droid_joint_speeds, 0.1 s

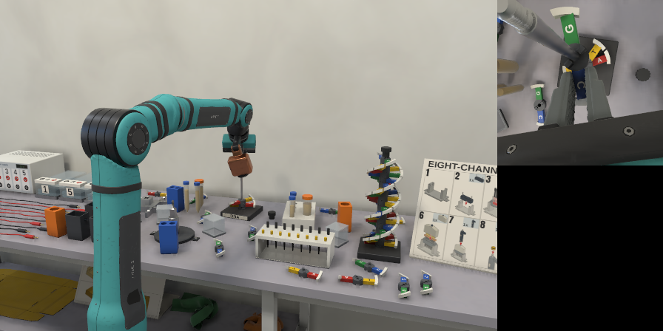R joints -9 0 97 12 58 154, 738 150 197, 39 25 -89, 52 -86 -1, 13. Base. Camera -494 -777 590, 78 57 -25, 58 -81 -1

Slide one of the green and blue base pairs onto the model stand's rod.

[-0.09, 0.03, 0.34, -0.20, -0.42, 0.44, 1.00, 0.000, 0.000, 0.00]
